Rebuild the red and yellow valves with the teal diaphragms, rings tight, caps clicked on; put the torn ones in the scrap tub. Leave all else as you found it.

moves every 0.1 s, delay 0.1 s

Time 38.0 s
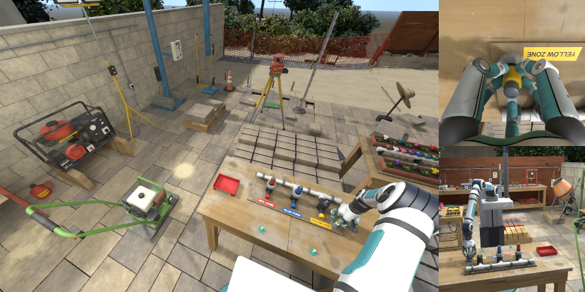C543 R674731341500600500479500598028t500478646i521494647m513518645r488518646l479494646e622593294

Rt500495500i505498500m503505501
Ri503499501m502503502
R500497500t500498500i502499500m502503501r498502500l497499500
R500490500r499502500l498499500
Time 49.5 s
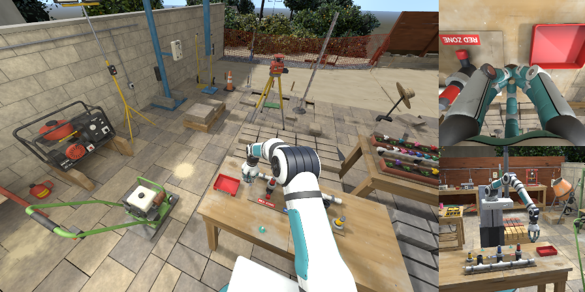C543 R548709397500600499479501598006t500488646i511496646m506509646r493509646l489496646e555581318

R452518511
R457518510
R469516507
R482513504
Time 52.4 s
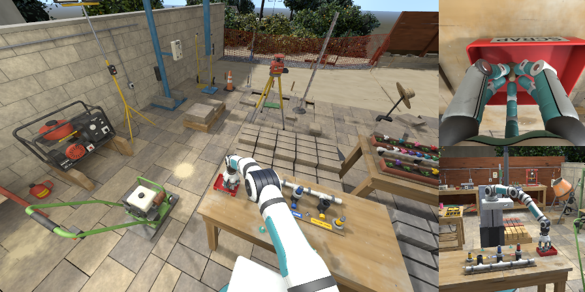C543 R524736405500600500479500598023t500480646i518494646m512516646r489516647l482494646e542614324

R505473494t500498500i502499500m501501500r499502500l498500500
R514475486t500496500i504499500m502503500r498503500l496499500
R525479476
R534483468
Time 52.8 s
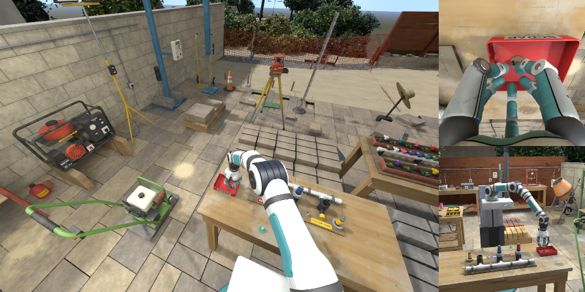C543 R529726401500600500479500598028t500478647i521493646m513518647r488517647l479493646e543601322

R538486463r499501500
R540489461
R541491461
R541492461
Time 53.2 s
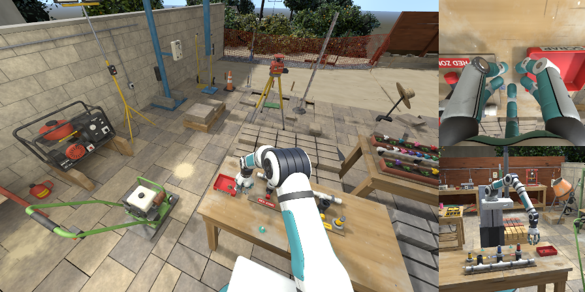C543 R544721385499600500479500598031t500476647i522493646m514519647r486519647l478493646e550583318

R541493461
R541495461
R541495461
R541496461
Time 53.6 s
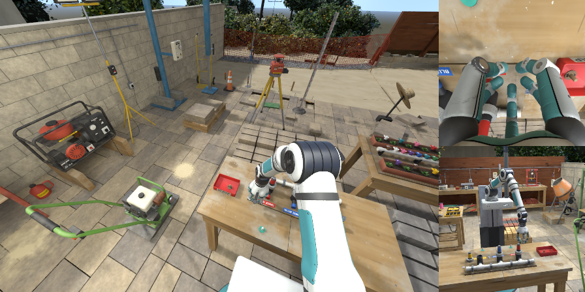C543 R562719369499600500479500598031t500476647i522493646m514519647r486519647l478493646e560572313

R541496461
R541497461
R542498461
R542498461
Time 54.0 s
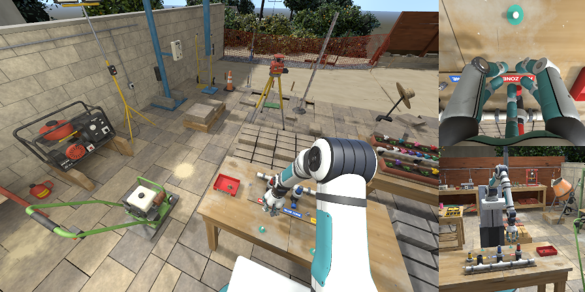C543 R579717353499600500479500598031t500476647i522493646m514519647r486519647l478493646e570565307

R541499461
R541499461
R541500461
R541500461
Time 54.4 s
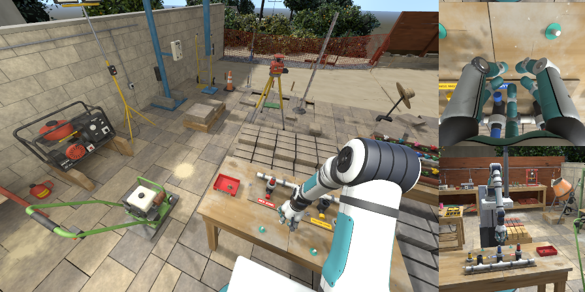C543 R597717336499600500479500598031t500476647i522493646m514519647r486519647l478493646e582561301

R541502461
R541503461
R541504462
R539506463
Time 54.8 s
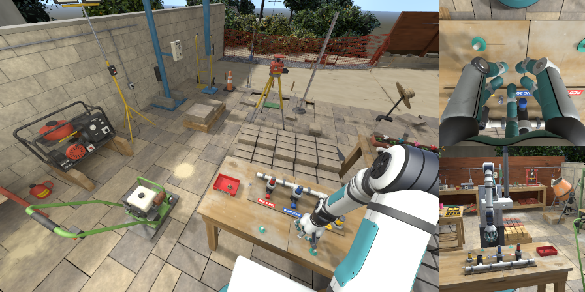C543 R614719320499600500479500598031t500476647i522493646m514519647r486519647l478493646e595560293

R535508466
R526509474
R516509484
R507506493
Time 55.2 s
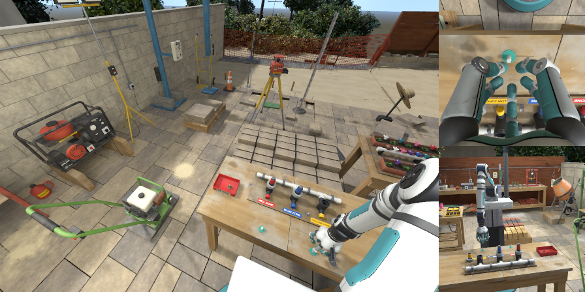C543 R627722308499600500479500598031t500476647i522493646m514519647r486519647l478493646e606562287

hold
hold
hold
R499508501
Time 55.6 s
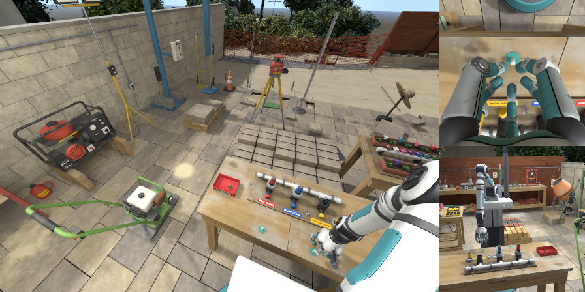C543 R629723307500600500479500598031t500476647i522493646m514519647r486519647l478493646e608563286

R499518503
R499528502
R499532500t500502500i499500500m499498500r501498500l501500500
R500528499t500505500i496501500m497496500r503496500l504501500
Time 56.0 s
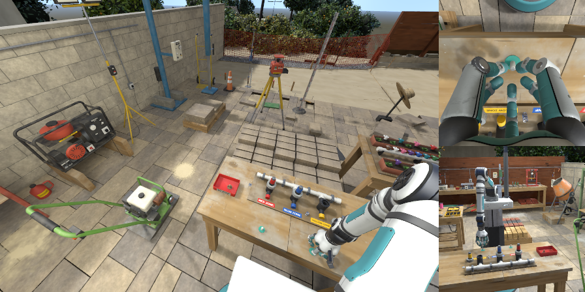C543 R628733308499600500479500598031t500476647i522493646m514519647r486519647l478493646e611569290

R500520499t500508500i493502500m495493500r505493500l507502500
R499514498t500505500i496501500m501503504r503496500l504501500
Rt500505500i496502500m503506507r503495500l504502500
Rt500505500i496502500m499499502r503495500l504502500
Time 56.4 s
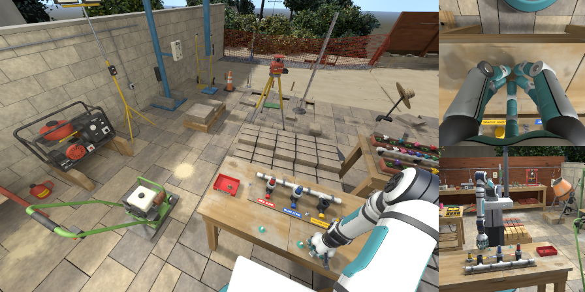C543 R628740308499600500479500598017t500483647i517494646m509512646r490513647l483494646e614577293

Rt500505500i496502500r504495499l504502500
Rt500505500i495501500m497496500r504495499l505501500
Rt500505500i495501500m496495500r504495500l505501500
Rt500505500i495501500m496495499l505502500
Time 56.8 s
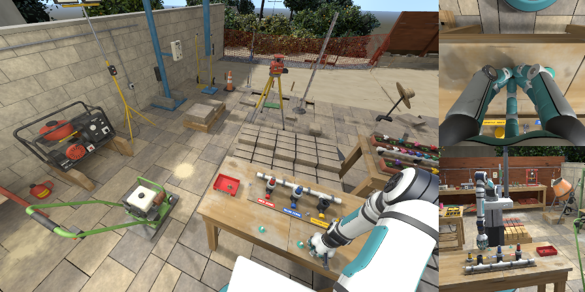C543 R628740308500600500479500598007t500489647i513496647m508510647r493509647l487496647e614578293

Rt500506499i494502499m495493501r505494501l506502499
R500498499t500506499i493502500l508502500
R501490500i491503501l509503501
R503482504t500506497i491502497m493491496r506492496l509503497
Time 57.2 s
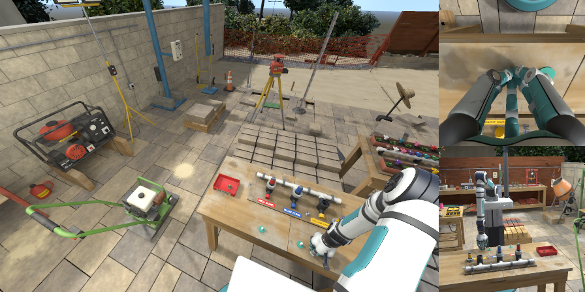C543 R628740308500600500479500598004t500491649i512497650m507509652r494508651l488496650e614577293

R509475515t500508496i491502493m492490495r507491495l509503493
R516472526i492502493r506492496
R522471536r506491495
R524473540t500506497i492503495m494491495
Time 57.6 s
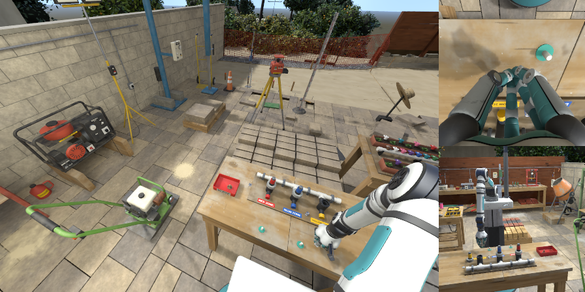C543 R633729316500600500479500598001t500493648i511497649m506507651r494507651l488496650e611571292

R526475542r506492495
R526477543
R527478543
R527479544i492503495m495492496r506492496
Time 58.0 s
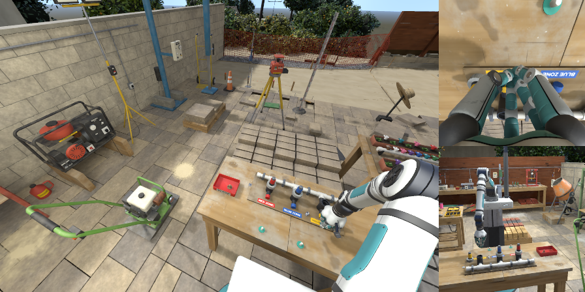C543 R645719335500600499479500598000t500493648i512497649m505506651r494506651l488496649e608570293

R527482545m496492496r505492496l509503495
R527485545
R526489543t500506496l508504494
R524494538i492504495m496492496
